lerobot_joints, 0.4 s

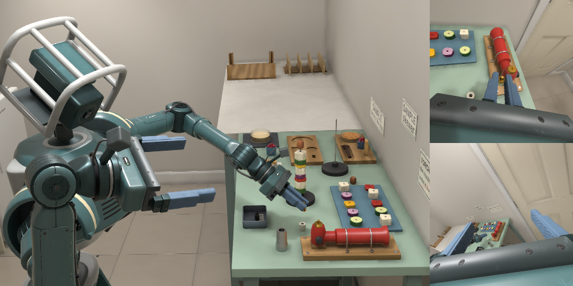R joints 48 66 31 113 -81 91 26, 361 -384 1407, 85 49 -17, 42 -84 -34, 110. L joints 80 59 -93 107 -137 38 50, 588 219 1005, 75 -28 -60, -35 -94 -1, 13. Torso joints 436. Base. Camera 455 -1131 1754, -7 92 -38, 100 5 -6
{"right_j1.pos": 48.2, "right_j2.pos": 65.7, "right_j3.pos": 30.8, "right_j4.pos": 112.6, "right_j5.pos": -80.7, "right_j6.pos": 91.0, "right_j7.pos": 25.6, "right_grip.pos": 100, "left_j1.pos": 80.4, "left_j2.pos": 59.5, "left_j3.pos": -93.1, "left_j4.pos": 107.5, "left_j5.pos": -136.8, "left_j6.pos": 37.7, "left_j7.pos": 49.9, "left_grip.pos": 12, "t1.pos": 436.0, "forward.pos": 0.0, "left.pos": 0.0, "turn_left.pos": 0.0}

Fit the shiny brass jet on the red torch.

{"right_j1.pos": 48.2, "right_j2.pos": 65.7, "right_j3.pos": 30.9, "right_j4.pos": 112.7, "right_j5.pos": -80.7, "right_j6.pos": 91.0, "right_j7.pos": 25.6, "right_grip.pos": 100, "left_j1.pos": 81.5, "left_j2.pos": 50.4, "left_j3.pos": -92.6, "left_j4.pos": 98.7, "left_j5.pos": -132.0, "left_j6.pos": 36.3, "left_j7.pos": 44.8, "left_grip.pos": 0, "t1.pos": 436.0, "forward.pos": -0.1, "left.pos": 0.2, "turn_left.pos": 0.0}
